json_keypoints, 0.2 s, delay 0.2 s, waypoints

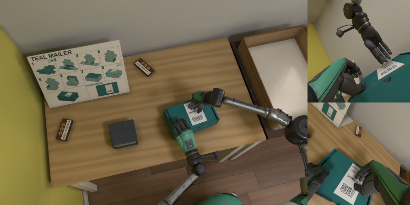R 626 -145 913, -26 11 -96, 95 -13 -28, 11, tips 15 35 124, 21 61 126, 4 61 126, -12 60 122, -27 62 109. L 599 -42 906, 82 -12 -56, -55 8 -83, 22, tips 15 -29 124, 21 -66 125, 4 -66 125, -13 -66 121, -27 -69 110. Base. Camera 336 254 2121, 32 -18 -93, -49 -87 0
{"right": {"points": [657.4, -159.0, 1028.0, 611.2, -143.4, 917.3, 640.7, -147.5, 908.7], "thumb": [14.8, 34.7, 124.2], "index": [21.2, 60.6, 125.7], "middle": [4.0, 60.7, 125.6], "ring": [-12.2, 60.2, 121.9], "little": [-27.4, 62.1, 109.4]}, "left": {"points": [500.5, -27.2, 973.2, 587.6, -40.3, 889.0, 610.7, -43.6, 923.9], "thumb": [14.9, -29.2, 124.1], "index": [20.6, -66.3, 125.0], "middle": [3.5, -65.9, 125.1], "ring": [-12.5, -66.5, 121.2], "little": [-27.5, -69.2, 109.6]}, "base": [0.0, 0.0, 0.000]}

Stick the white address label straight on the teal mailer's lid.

{"right": {"points": [655.1, -158.6, 1015.4, 608.6, -142.9, 904.8, 637.3, -146.8, 896.3], "thumb": [14.8, 34.6, 124.2], "index": [21.2, 60.1, 125.3], "middle": [4.0, 60.0, 125.1], "little": [-27.5, 61.5, 109.4]}, "left": {"points": [501.4, -27.3, 971.9, 586.8, -40.1, 885.2, 612.9, -44.1, 924.5], "thumb": [15.0, -23.3, 125.1], "index": [21.0, -66.1, 124.8], "middle": [3.6, -66.0, 125.1], "ring": [-12.5, -66.6, 121.2], "little": [-27.5, -69.3, 109.6]}, "base": [0.2, 0.3, 0.000]}
